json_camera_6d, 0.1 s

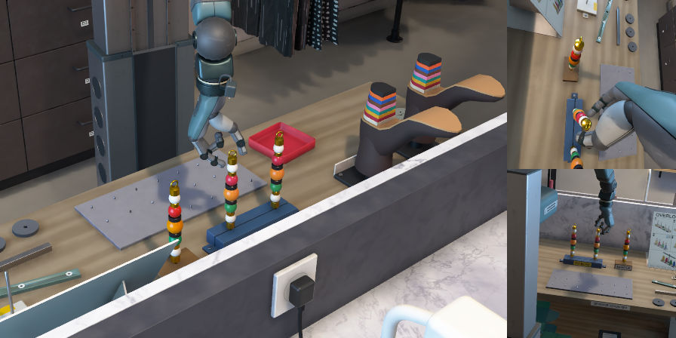R -44 -26 1610, 57 69 45, -82 48 30, 20, tips 15 23 124, 15 71 125, 6 43 74. Base. Camera 1048, 4 -84 -54
{"arm": {"position": [-0.044, -0.026, 1.610], "rotation": [0.010, 0.545, -0.838, -0.822, 0.482, 0.304], "gripper": 0.020, "thumb": [0.015, 0.023, 0.124], "index": [0.015, 0.071, 0.125], "middle": [0.006, 0.043, 0.074]}, "base": [0.000, 0.000, 0.000]}

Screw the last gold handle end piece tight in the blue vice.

{"arm": {"position": [-0.044, -0.025, 1.610], "rotation": [0.455, 0.498, -0.738, -0.736, 0.677, 0.004], "gripper": 0.020, "thumb": [0.016, 0.023, 0.125], "index": [0.015, 0.071, 0.125], "middle": [0.006, 0.044, 0.074]}, "base": [0.000, 0.000, 0.000]}
